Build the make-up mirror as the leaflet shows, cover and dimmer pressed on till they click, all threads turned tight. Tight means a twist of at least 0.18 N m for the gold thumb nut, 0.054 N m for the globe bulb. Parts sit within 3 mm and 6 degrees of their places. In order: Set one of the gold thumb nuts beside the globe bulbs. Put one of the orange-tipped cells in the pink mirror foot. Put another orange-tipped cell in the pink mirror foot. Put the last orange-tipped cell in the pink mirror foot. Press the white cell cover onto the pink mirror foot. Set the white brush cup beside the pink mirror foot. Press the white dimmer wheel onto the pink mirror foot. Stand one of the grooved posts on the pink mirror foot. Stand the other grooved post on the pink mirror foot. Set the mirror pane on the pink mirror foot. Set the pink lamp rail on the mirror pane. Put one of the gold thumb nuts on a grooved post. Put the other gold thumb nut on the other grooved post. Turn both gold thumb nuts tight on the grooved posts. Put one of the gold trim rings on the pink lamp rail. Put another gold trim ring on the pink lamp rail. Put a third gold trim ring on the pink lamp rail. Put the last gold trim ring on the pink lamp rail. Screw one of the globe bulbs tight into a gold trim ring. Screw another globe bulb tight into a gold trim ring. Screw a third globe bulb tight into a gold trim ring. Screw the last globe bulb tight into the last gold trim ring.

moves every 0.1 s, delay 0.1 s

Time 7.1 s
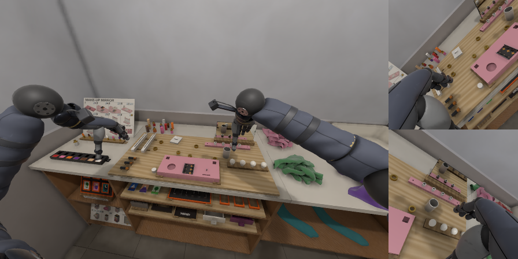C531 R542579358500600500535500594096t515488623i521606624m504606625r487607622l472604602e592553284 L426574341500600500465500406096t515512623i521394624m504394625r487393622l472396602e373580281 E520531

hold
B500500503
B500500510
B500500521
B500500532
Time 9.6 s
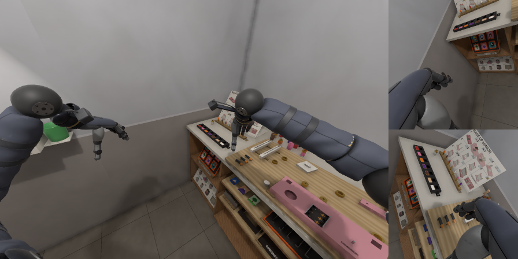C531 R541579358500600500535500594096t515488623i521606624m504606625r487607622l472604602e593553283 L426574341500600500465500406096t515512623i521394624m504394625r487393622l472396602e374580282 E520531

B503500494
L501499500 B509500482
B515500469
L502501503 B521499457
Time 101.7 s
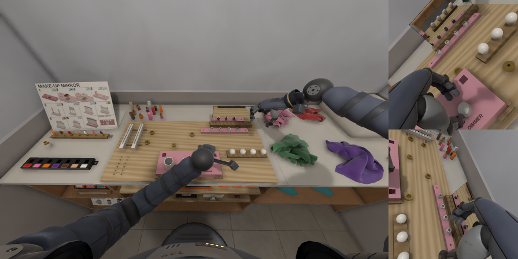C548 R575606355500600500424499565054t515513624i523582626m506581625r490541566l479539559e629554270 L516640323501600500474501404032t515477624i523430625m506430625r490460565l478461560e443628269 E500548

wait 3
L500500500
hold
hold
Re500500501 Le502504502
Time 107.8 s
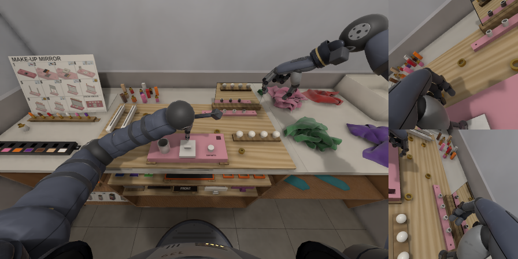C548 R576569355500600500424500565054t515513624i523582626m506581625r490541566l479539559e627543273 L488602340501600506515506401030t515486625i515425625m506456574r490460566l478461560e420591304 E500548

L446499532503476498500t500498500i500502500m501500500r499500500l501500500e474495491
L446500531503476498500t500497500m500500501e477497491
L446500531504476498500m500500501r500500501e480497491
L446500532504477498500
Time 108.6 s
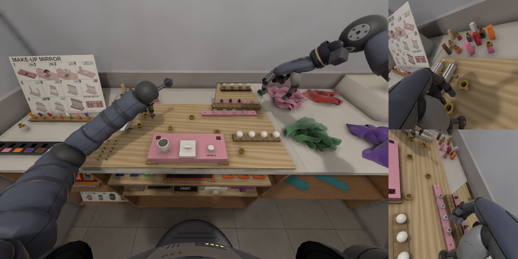C548 R576569355500600500424499565054t515513624i523582626m506581625r490541566l479539559e627543273 L439602370500599516579510440023t515480624i515427625m506456574r490460566l479461560e401587297 E500548

L446500532504477497500e497489504
L446499532504477496500
L447499532504477495500
L448500531504477495500
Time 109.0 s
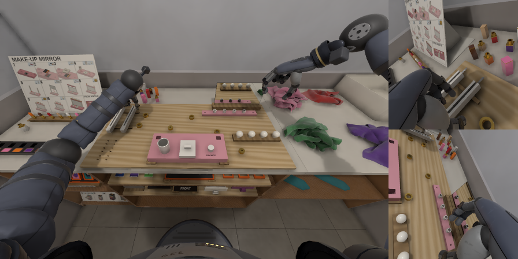C548 R576569355500600500424499565054t515513624i523582626m506581625r490541566l479539559e627543273 L418602382500598521594507466023t515480624i515427625m506456574r490460566l479461560e401583299 E500548

L450501530504478496500
L461505524503483497500
L477510514502490498500
L491510507
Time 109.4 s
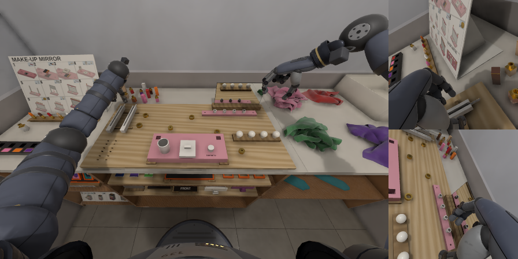C548 R576569355500600500424500565054t515513624i523582626m506581625r490541566l479539559e627543272 L398603394500597525600501497023t515480624i515427625m506456574r490460566l479461560e407577304 E500548

L498505503501499500500
hold
L501499500
hold
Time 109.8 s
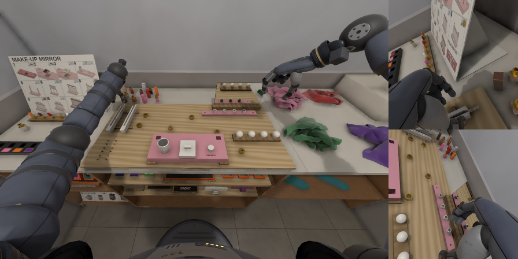C548 R576569355500600500424500565054t515513624i523582626m506581625r490541566l479539559e627543273 L395606396500597526600500501023t515480624i515427625m506456574r490460566l479461560e408576305 E500548

hold
L500507499
L501515498500501500500
L501522498
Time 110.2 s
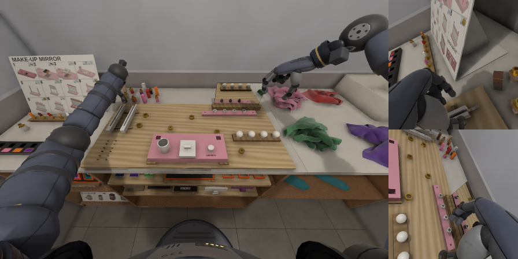C548 R576569355500600500424499565054t515513624i523582626m506581625r490541566l479539559e627543273 L395609396500597526600500500023t515480624i515427625m506456574r490460566l479461560e408578305 E500548

L500523499500501500500
L500520499e498506497
L500513500
L499506500
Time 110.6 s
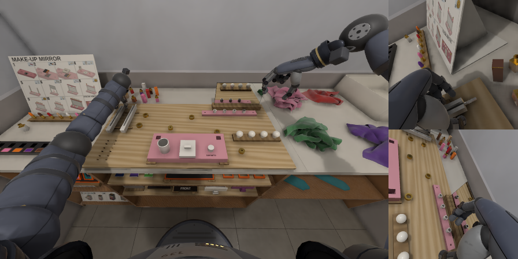C548 R576569355500600500424500565054t515513624i523582626m506581625r490541566l479539559e627543273 L395616395500597526600500499023t515480624i515427625m506456574r490460566l479461560e408581303 E500548

hold
hold
Lt500496500i500504500
Lt500495500
Lt500495500i500505500
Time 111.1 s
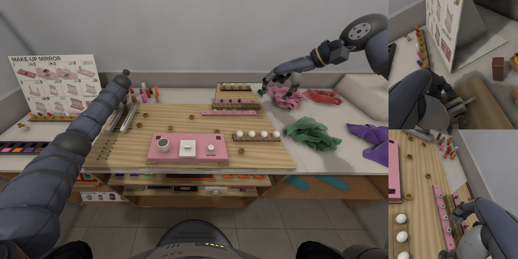C548 R576568355500600500424499565054t515513624i523582626m506581625r490541566l479539559e627543273 L395617395500597526600500499020t515478624i515428625m506456574r490460566l479461560e407581303 E500548

Lt500496500i500504500
Lt500496500i500505500
Lt500496500i500505500
Lt500496500i500505500
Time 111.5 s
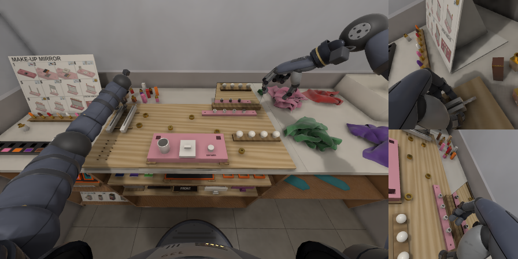C548 R576568355500600500424500565054t515513624i523582626m506581625r490541566l479539559e627543273 L395617395500597526600500499012t516472624i516434625m506456574r490460566l479461560e407581303 E500548

Lt500496500i500505500
Lt499496500i500505500
Lt500498499i500503499
Lt500494498i501507498m500500498r500500498l500500498
Lt501491497i501508497m500500497r500500497l500500497
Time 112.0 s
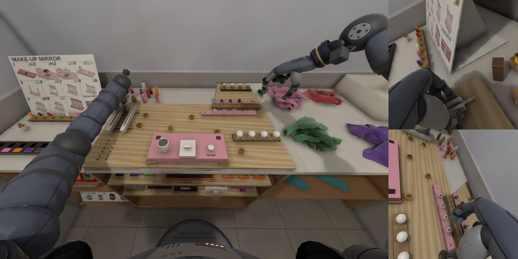C548 R576568355500600500424499565054t515513624i523582626m506581625r490541566l479539559e627543273 L395617395500597526600500499008t515470625i515438626m506456574r490460566l479461560e407581303 E500548

L500499499m500500497r500500497
L500492498499500500500i501508498m500500497r500500497l501500497
L500483496498500500500m500500497r500500497
L500474493497500500500m500500497r500500497l501499498
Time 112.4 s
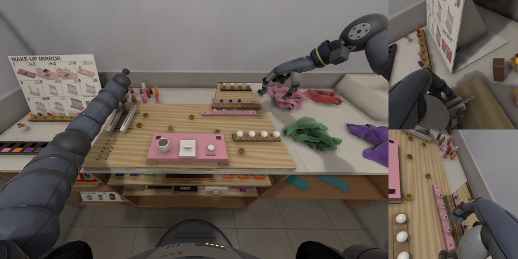C548 R576568355500600500424500565054t515513624i523582626m506581625r490541566l479539559e627543273 L395615395500597525600500499007t515469624i515438625m506456571r490460562l479461556e407581303 E500548

L500468490495500500500m500500497r500500497l500500498
L500465488495500500500
L500466486495500500500m500500497r500499497l500500498
L500469483495500500500
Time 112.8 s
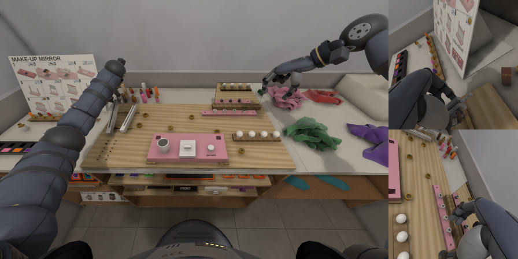C548 R576568355500600500424500565054t515513624i523582626m506581625r490541566l479539559e627543273 L395602390500598519600500499007t515469624i515438626m506456567r491460559l479461554e405576304 E500548

L500470480495500500500m500500497l500499498
L500472479495500500500e486484496
L501474480495500500500m500499498r499499499l500499499e475465491
L500477477495500500500e468452486
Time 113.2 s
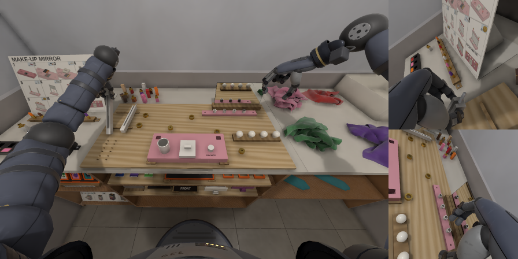C548 R575569355500600500424500565054t515513624i523582626m506581625r490541566l479539559e627543273 L395589382499599512600501499007t515469624i515438626m507456564r491459557l479459552e401571303 E500548

L499479472495500499500e469449483
Re500498499 L499481469495500499500i501509497m500500499r500498499l500499500e474452481
L499482469495500499500e479458480
L499481471495500499500e485460481
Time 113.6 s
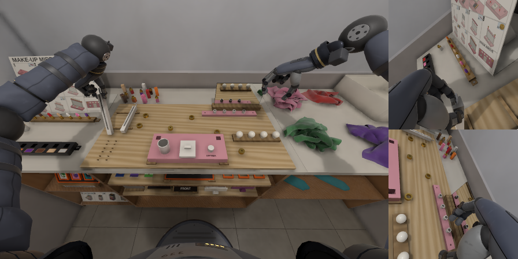C548 R576569355500600500424500565054t515513624i523582626m506581625r490541566l479539559e627542273 L395581370499600505600501499007t516469624i515439625m507455563r490458556l478458551e388551296 E500548

L500476475496500499500e490462483
L500476482497499500500e496469488
L500478491498500500500e501477494
L507485496499502500500e503482496
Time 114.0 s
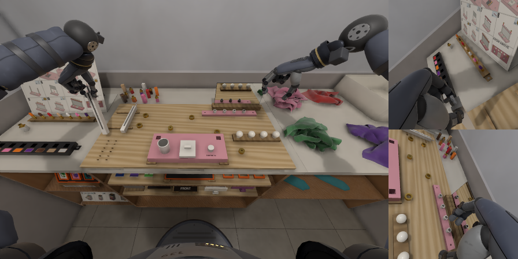C548 R576569355500600500424499565054t515513624i523582626m506581625r490541566l479539559e627542273 L395572360499600501600501499007t515469624i515439625m507455562r490457556l478458551e384536289 E500548

L516493497500505500500e503486497
L530495494501510500500e503483496
L543495490502514500500e505476494
L551494487503517500500e509472495
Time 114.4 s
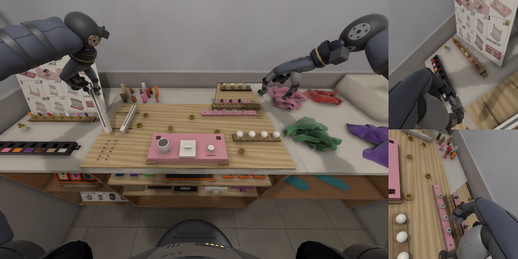C548 R576569355500600500424500565054t515513624i523582626m506581625r490541566l479539559e627542272 L407568357500600502599501486007t515469624i515439625m507455562r490457556l478458551e386526287 E500548

L554494487503517500500e512473497
L554495488502517500500e515474499
L553495488502517500500e516480502
L553495487503518500500e515486504
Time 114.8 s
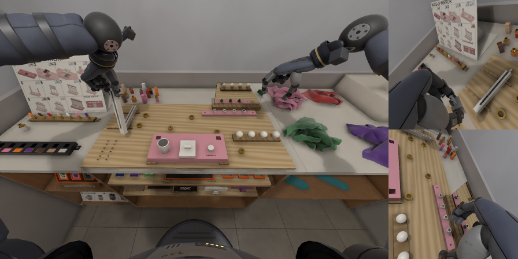C548 R576569355500600500424500565054t515513624i523582626m506581625r490541566l479539559e627542272 L430566352500600506592503461007t515469624i515439625m507455562r490457556l478458551e392515287 E500548

L553495487503518500500e516490507
L553496487503517500500e519490509
L553497488502517501500e522490511
L553498488502518501500e525490511
